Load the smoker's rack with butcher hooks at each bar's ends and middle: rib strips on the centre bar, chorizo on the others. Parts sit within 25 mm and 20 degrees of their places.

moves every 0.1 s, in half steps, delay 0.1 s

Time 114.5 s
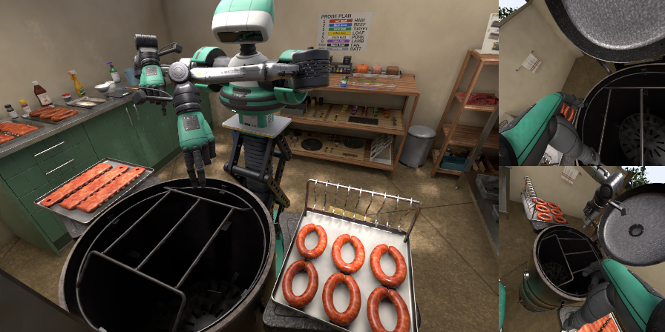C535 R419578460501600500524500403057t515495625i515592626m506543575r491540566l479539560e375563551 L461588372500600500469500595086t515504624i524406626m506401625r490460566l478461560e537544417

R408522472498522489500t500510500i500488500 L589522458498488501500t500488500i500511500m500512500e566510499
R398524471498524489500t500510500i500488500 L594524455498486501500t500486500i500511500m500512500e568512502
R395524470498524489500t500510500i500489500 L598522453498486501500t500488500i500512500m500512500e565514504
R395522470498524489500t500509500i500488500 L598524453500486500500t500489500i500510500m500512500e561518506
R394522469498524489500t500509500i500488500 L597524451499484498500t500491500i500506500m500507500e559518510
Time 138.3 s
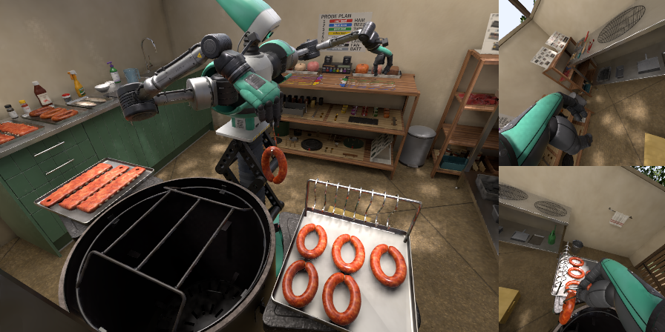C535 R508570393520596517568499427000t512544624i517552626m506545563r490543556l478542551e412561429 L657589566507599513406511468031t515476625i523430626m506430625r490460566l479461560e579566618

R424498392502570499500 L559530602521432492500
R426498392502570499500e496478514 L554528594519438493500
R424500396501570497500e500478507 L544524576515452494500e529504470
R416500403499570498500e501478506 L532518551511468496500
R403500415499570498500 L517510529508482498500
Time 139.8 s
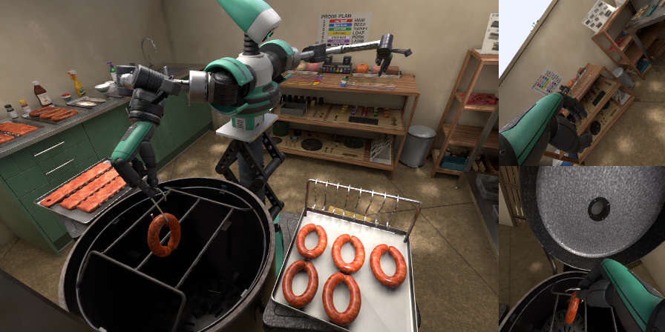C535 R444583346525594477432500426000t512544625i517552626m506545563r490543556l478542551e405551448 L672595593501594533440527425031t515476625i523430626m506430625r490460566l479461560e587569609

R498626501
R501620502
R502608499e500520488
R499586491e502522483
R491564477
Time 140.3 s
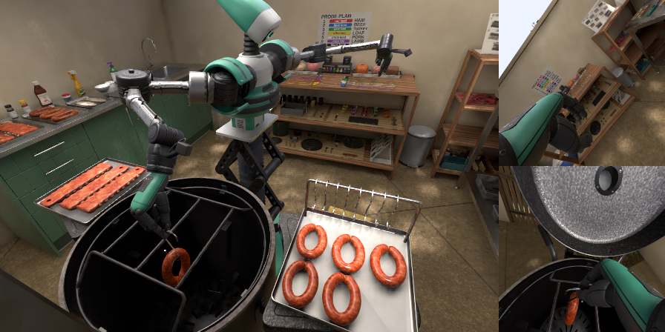C535 R443614345525594477432500427000t512544625i517552626m506545563r490543556l478542551e404555448 L672595593501594533440527425031t515476625i523430626m506430625r490460566l479461560e587569609

R488542472
R489526474
R494512482 L500500500
hold
hold
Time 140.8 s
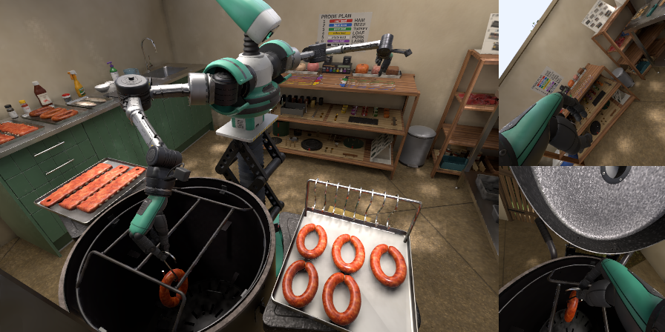C535 R441623339525594477432500427000t512544625i517552626m506545563r490543556l478542551e405558443 L672595593501594533440527425031t515476625i523430626m506430625r490460566l479461560e587569609

R498496501
hold
hold
hold
hold
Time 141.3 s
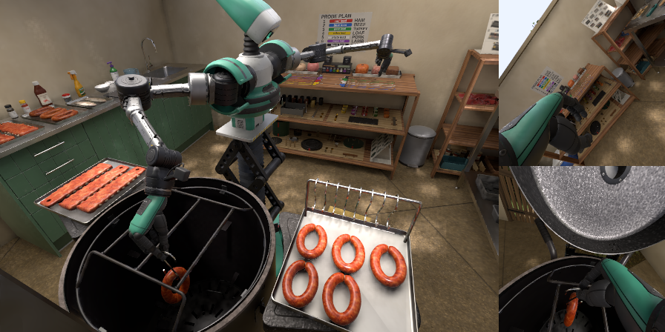C535 R441622340525594477432500427000t512544625i517552626m506545563r490543556l478542551e405559443 L672595593501594533440527425031t515476625i523430626m506430625r490460566l479461560e587569609

hold
hold
hold
hold
hold
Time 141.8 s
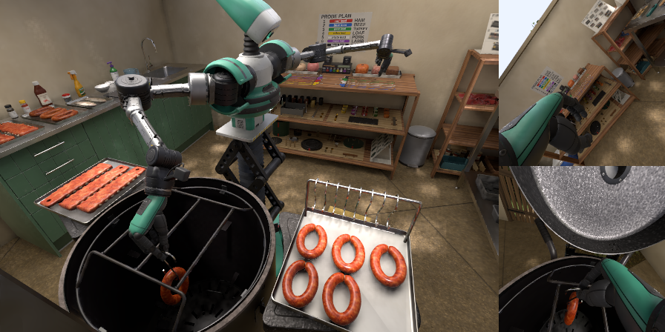C535 R441622340525594477432500427000t512544625i517552626m506545563r490543556l478542551e405558443 L672595593501594533440527425031t515476625i523430626m506430625r490460566l479461560e587569609

hold
hold
hold
hold
hold
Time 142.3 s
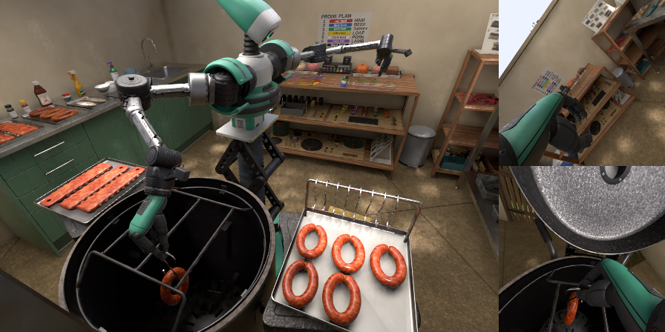C535 R441622340525594477432500427000t512544625i517552626m506545563r490543556l478542551e405558443 L672595593501594533440527425031t515476625i523430626m506430625r490460566l479461560e587569609

R500506500500498500500
R501516497500496500500
R502526496500494500500
R504530495500492500500
R515522489
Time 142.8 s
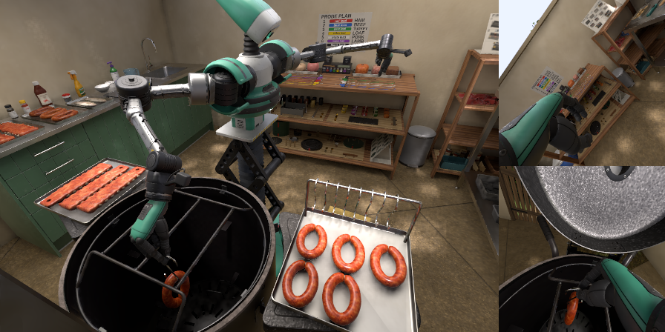C535 R441626339526594478434500425000t512544625i517552626m506545563r490543556l478542551e405559442 L672595593501594533440527425031t515476625i523430626m506430625r490460566l479461560e587569609

R527512487500496500500
R531508486
R528510488
R517520493
R505530497
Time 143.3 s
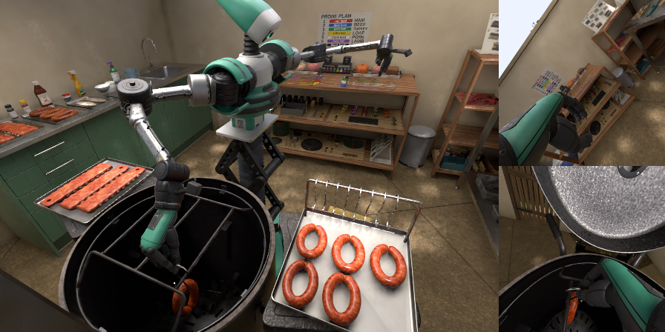C535 R448631336526594478436500423000t512544625i517552626m506545563r490543556l478542551e408560437 L672595593501594533440527425031t515476625i523430626m506430625r490460566l479461560e587569609

R497534502
R493530504
R491524505
R493520504t504509497i502490497m500500502r500499502l501500501
Rt503503499i501497499m500500504r500498504l501499504
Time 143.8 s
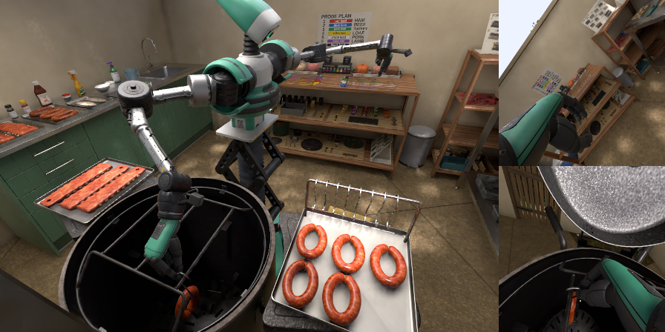C535 R447638336526594478437500423000t512544625i517552626m506545563r490543556l478542551e409562434 L672595593501594533440527425031t515476625i523430626m506430625r490460566l479461560e587569609

Rt502498500i500502500m500500506r500499503l500499503
R496500500t501497500i499503500m500500506
Rt501493500i499507500m500499505r500500502l500500502
Rt501488499i498512499m500499504
Rt501489499i499510500m500499503l501498503
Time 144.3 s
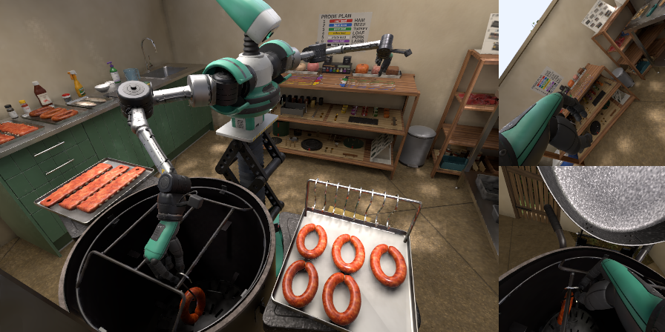C535 R446639336526594478436500423000t514538625i516556626m506544571r490541560l478541555e409562434 L672595593501594533440527425031t515476625i523430626m506430625r490460566l479461560e587569609

Rm500500502r500500502l501498503
Rt500497500l501499503
Rm500500501r500500502
Rr500500502
Ri499501500r500500502l500500501
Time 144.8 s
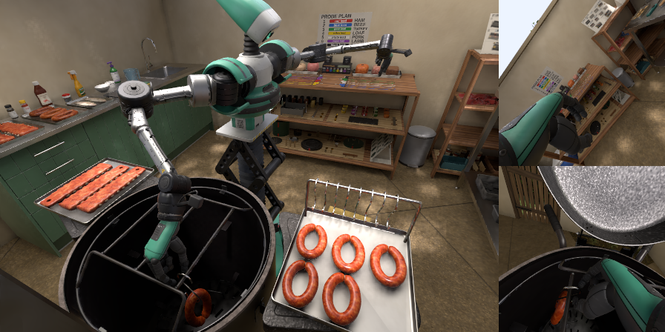C535 R446639336526594478436500423010t515529624i515564625m506544574r490541563l479539559e409562434 L672595593501594533440527425031t515476625i523430626m506430625r490460566l479461560e587569609

hold
Rr500499501
Rr500499501
hold
R498496501
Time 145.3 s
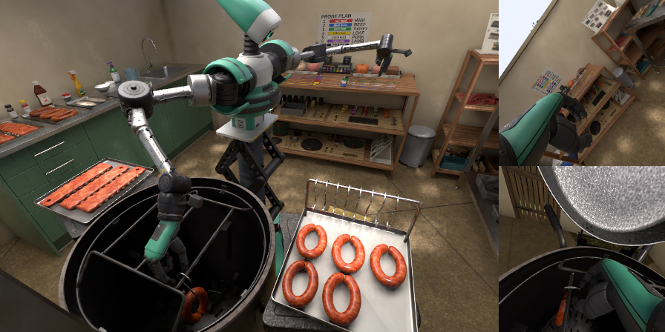C535 R446639336526594478436500423010t515529624i515564625m506543574r490540566l479539560e409562434 L672595593501594533440527425031t515476625i523430626m506430625r490460566l479461560e587569609

R497484502
R494468506
R492446509e487494526
R494434513500498500500t500503500i500497500e486488531
R510440513500492500500t500504499i500496499m500500499e491486524
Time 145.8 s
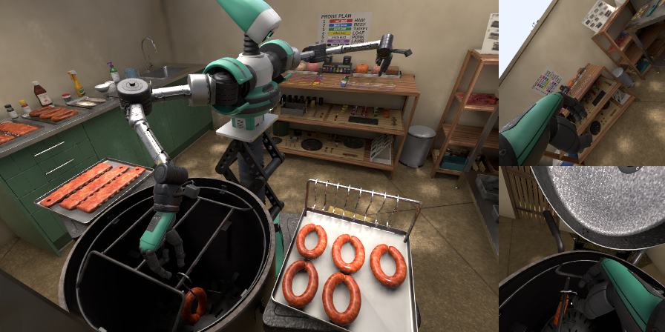C535 R445631338526594478436500423010t515529624i515564625m506543574r490540566l479539560e407561438 L672595593501594533440527425031t515476625i523430626m506430625r490460566l479461560e587569609

R532456512500484500500t500508498i501491498m500500497r500500498l500501498
R563468512500474500500t500501500i500498500m499500500r500500501l501500500
R586474513500466500500t500503499i500496499m499500500r500500499l500500499
R599476512500462500500t500497501i500503501m500500502r500500501l500500501
R605474514500458500500t500498501i500503501
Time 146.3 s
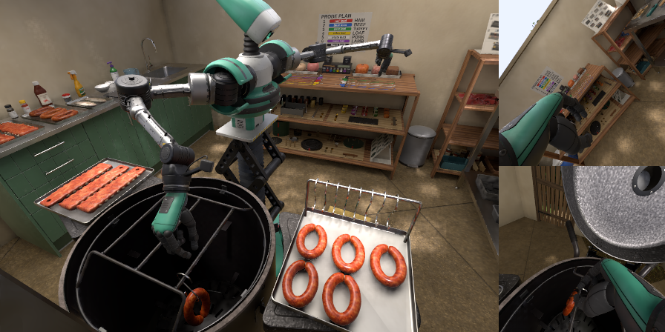C535 R459621341530594484454500411001t515535623i516558624m506543573r490540565l479539559e406558440 L672595593501594533440527425031t515476625i523430626m506430625r490460566l479461560e587569609

R608472516500456500500
R608472516500454500500e516508468
R607472514500452500500
R607470514499452498500
R606472515499452498500
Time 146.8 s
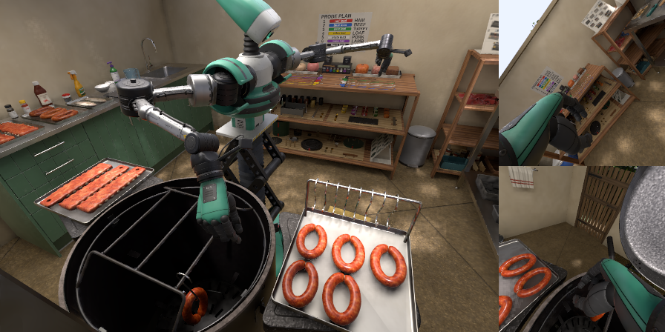C535 R487614346533594498493500400005t515532624i516561626m506543574r490540566l478539559e411559432 L672595593501594533440527425031t515476625i523430626m506430625r490460566l479461560e587569609

R607472514500452500500
R607472514500452500500
R607472514499452498500
R607472514499452498500
R609472513500454500500
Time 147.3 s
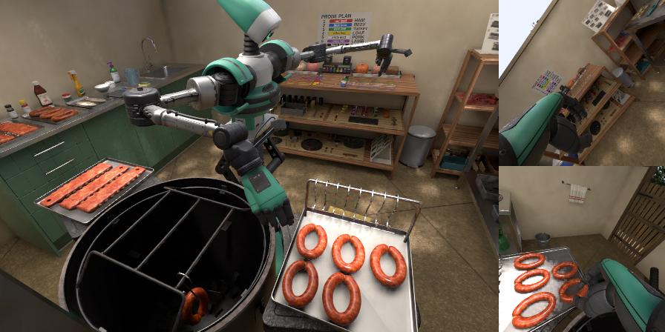C535 R516607350532594513536500407005t515532624i516561626m506543574r490540566l478539559e420561419 L672595593501594533440527425031t515476625i523430626m506430625r490460566l479461560e587569609

R609472513500454500500
R609472513499454498500
R608472516499454498500
R608472516497456499500
R608472516498458501500
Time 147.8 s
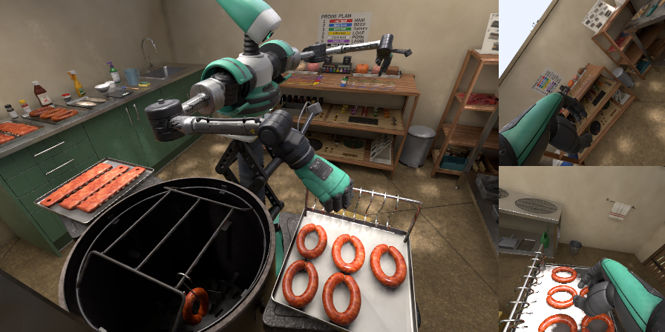C535 R544600354524594525572501430005t515532624i516561626m506543574r490540566l478539559e440566404 L672595593501594533440527425031t515476625i523430626m506430625r490460566l479461560e587569609

R610474515500460500500e613504467
R607486514499466498500
R602498513499472498500
R591518510500482500500
R578528508500492500500
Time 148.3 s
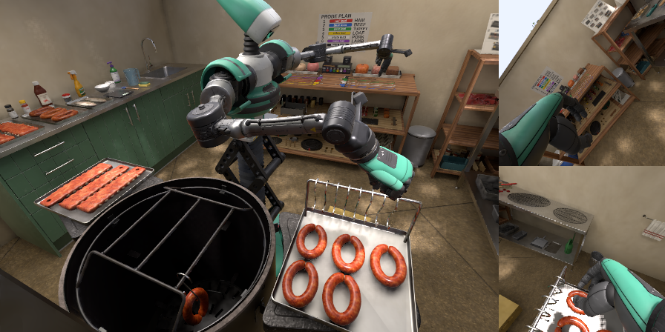C535 R572596358515594532590501456005t515532624i516561626m506543574r490540566l478539559e469568396 L672595593501594533440527425031t515476625i523430626m506430625r490460566l479461560e587569609

R558528504497498499500
R536520502
R514510501
hold
hold
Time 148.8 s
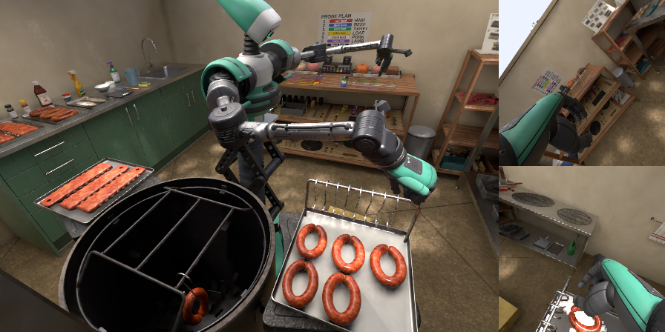C535 R583602359514594531591500459005t515532624i516561626m506543574r490540566l478539559e483570397 L672595593501594533440527425031t515476625i523430626m506430625r490460566l479461560e587569609

hold
R502514503
R505530509
R508546514500498500500
R508550518
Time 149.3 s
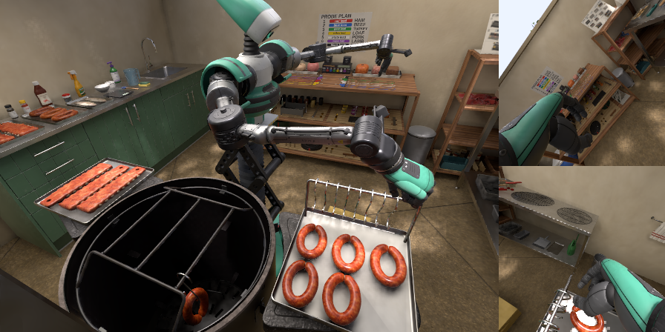C535 R583606360514594531591500458005t515532624i516561626m506543574r490540566l478539559e482571397 L672595593501594533440527425031t515476625i523430626m506430625r490460566l479461560e587569609

R507548517498498501500
R505538513
R504520507
hold
hold
